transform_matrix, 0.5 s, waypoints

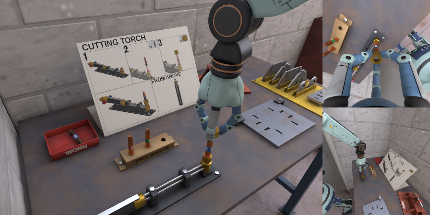R 318 173 158, 0 0 -100, -95 -32 0, 23, tips 0 -19 146, 17 10 146, -17 10 146. Base. Camera -10 422 497, 77 -28 -58, -32 -95 2
matrix: 0.322 -0.947 -0.004 0.318 -0.947 -0.322 0.005 0.173 -0.006 0.003 -1.000 0.158; gripper: 0.023; thumb: 0.000 -0.019 0.146; index: 0.017 0.010 0.146; middle: -0.017 0.010 0.146
base: 0.000 0.000 0.000

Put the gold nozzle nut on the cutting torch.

matrix: 0.321 -0.947 0.000 0.318 -0.947 -0.321 -0.002 0.173 0.002 0.001 -1.000 0.129; gripper: 0.008; thumb: 0.000 -0.012 0.143; index: 0.009 0.004 0.142; middle: -0.009 0.006 0.143
